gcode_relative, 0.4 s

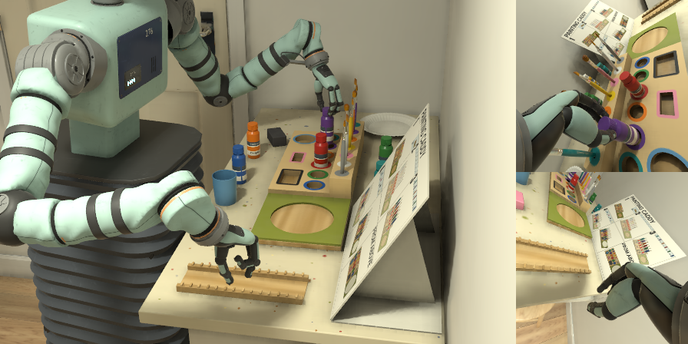R 453 -360 121, 0 0 -100, 63 77 0, 12, tips 13 22 104, 13 57 106, 5 36 62. L 396 392 133, 0 0 -100, -85 53 0, 20, tips 12 -23 105, 18 -56 105, 3 -56 105. Base. Camera 843 -1239 780, -33 84 -44, 94 35 -3

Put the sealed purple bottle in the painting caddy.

T1 G91 G1 X0.0 Y0.0 Z0.0 A0.0 B0.0 C0.0 S11.5
T2 G91 G1 X-0.2 Y-1.2 Z-5.6 A-0.5 B1.1 C0.0 S5.4
